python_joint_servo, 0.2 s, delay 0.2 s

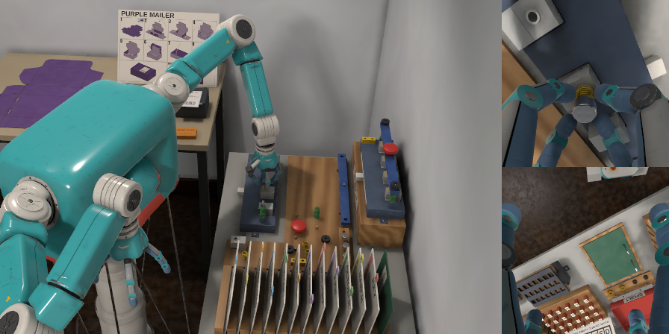R joints 68 64 -27 136 -65 115 -128, 282 -248 401, 0 0 -100, 79 62 0, 126, tips 0 -73 123, 72 0 123, 0 72 123, -72 0 123. L joints 55 102 -105 124 69 -40 80, 234 494 83, 1 1 -100, -79 -61 -2, 27, tips 0 20 123, 20 0 123, 0 -20 123, -20 0 123. Torso joints 555. Base. Camera 896 -935 1388, -35 70 -62, 89 45 1
right.servo_j([1.184, 1.111, -0.466, 2.369, -1.127, 2.010, -2.229])
right.gripper.move(0.126)
right.move_thumb(0.000, -0.073, 0.123)
right.move_index(0.072, 0.000, 0.123)
right.move_middle(0.000, 0.072, 0.123)
right.move_ring(-0.072, 0.000, 0.123)
left.servo_j([0.958, 1.777, -1.833, 2.157, 1.197, -0.699, 1.389])
left.gripper.move(0.027)
left.move_thumb(0.000, 0.020, 0.123)
left.move_index(0.020, 0.000, 0.123)
left.move_middle(0.000, -0.020, 0.123)
left.move_ring(-0.020, 0.000, 0.123)
torso.move(0.555)
base.move(0.000, 0.000, 0.000)

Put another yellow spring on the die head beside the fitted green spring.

left.servo_j([0.968, 1.795, -1.825, 2.171, 1.215, -0.713, 1.374])
left.gripper.move(0.028)
left.move_thumb(0.000, 0.021, 0.123)
